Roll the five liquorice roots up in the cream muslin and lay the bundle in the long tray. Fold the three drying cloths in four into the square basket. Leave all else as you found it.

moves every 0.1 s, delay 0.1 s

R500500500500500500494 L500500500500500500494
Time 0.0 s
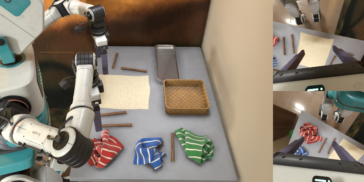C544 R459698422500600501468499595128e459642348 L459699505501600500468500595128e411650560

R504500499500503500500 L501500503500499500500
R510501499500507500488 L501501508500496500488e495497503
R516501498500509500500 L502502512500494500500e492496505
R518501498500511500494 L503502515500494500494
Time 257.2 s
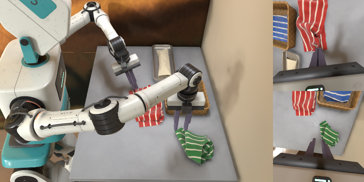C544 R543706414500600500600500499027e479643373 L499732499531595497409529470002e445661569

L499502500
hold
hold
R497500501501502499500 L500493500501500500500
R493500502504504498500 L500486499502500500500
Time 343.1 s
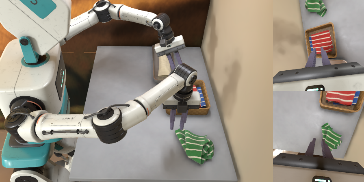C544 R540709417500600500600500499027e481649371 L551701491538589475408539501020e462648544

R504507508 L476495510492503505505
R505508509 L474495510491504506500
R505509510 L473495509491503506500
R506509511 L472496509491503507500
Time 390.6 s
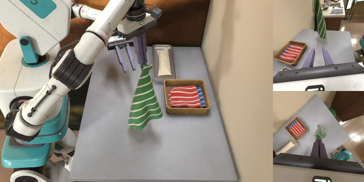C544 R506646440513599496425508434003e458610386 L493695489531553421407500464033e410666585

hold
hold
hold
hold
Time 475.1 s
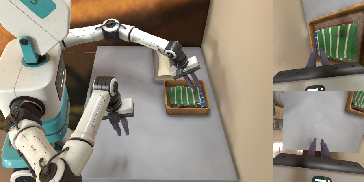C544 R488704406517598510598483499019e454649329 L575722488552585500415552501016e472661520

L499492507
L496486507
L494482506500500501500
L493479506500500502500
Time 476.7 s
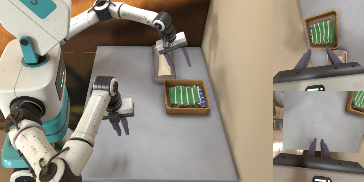C544 R488703407517598510598483499019e454649329 L553698500540592500408540501077e462643539

L465489505500500506500
L464490505500500507500
L464491505500500507500
L465491505500500506500e485490514
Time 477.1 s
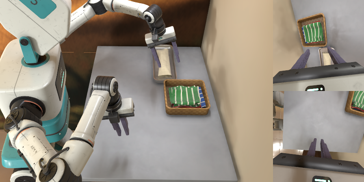C544 R488703407517598510598483499019e454649329 L537693502532595500405532501080e456639547

L465492505500500506500
L467492505500500506500
L470492504500500505500
L473493504500500505500
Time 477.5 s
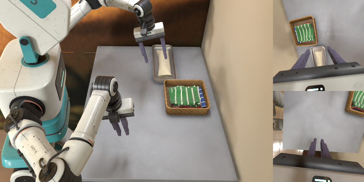C544 R488703407517598510598483499019e454649329 L522689504525597500403525501080e450636553

L476494503500500504500
L480495503500500504500
L484495502
L491497501500500502500
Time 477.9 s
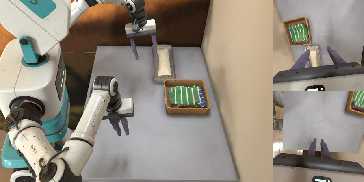C544 R488704407517598510598483499019e454649329 L511686506519598500402519501080e445634558

hold
L500501500
hold
R500499500500500500540
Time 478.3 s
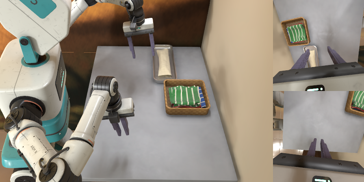C544 R488704407517598510598483499019e454649329 L509686506517598500402517501080e445634558

R499495498500500500540 L500500500
R498490497500500500540
R498487496500500500540
R498485495500500500532
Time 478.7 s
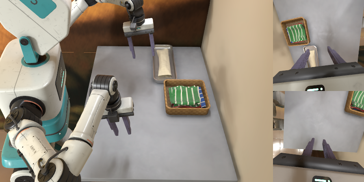C544 R488701406517598510598483499048e453648329 L509686506517598500402517501080e445634558

R497484494
R497484494
R497485495
R498485495
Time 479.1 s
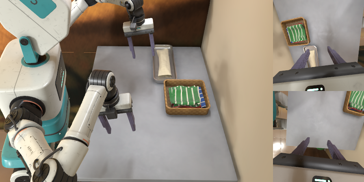C544 R486694403517598511598483499080e451647328 L509686506517598500402517501080e445634558

R498487496e495493500
R499491497
R499495499
hold
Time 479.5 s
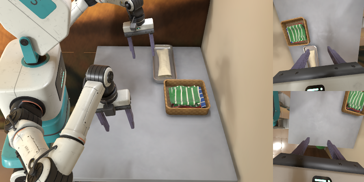C544 R486689402517598511598483499080e449645327 L509686506517598500402517501080e445635558

R500500500
hold
hold
hold
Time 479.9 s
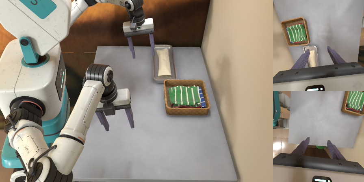C544 R486688402517598511598483499080e449645327 L509686506517598500402517501080e445635558

hold
hold
hold
hold
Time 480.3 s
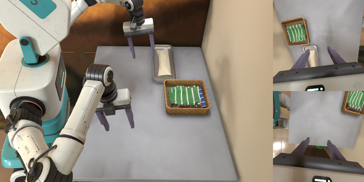C544 R486688402517598510598483499080e449645327 L509686506517598500402517501080e445635558

done
